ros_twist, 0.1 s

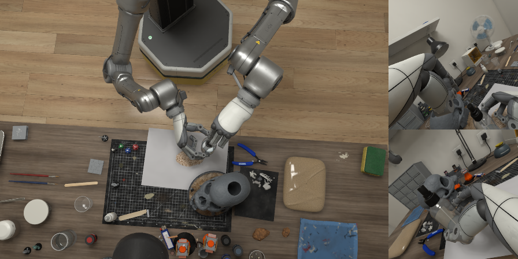R 629 -431 76, 84 43 -34, 46 -89 1, 46, tips 13 19 134, 26 80 135, 6 82 135, -11 44 71. L 634 -427 236, 10 -51 -86, -17 84 -52, 0, tips 23 -48 87, 19 -52 135, 6 -47 80, -11 -43 72. Camera 703 -558 1111, -14 12 -98, 66 75 0

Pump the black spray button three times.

right_twist: {linear: {x: -0.002, y: -0.005, z: 0.008}, angular: {x: 0.00, y: 0.00, z: 0.00}}
right_gripper: {position: 0.027}
right_thumb: {thumb_x: 0.012, thumb_y: 0.113, thumb_z: -0.063}
right_index: {index_x: -0.001, index_y: -0.060, index_z: -0.021}
right_middle: {middle_x: 0.000, middle_y: -0.069, middle_z: -0.034}
right_ring: {ring_x: 0.000, ring_y: 0.000, ring_z: 0.000}
left_twist: {linear: {x: 0.000, y: 0.000, z: 0.000}, angular: {x: 0.00, y: 0.00, z: 0.00}}
left_gripper: {position: 0.000}
left_thumb: {thumb_x: 0.000, thumb_y: 0.000, thumb_z: 0.000}
left_index: {index_x: 0.000, index_y: 0.000, index_z: 0.000}
left_middle: {middle_x: 0.000, middle_y: 0.000, middle_z: 0.000}
left_ring: {ring_x: 0.000, ring_y: 0.000, ring_z: 0.000}
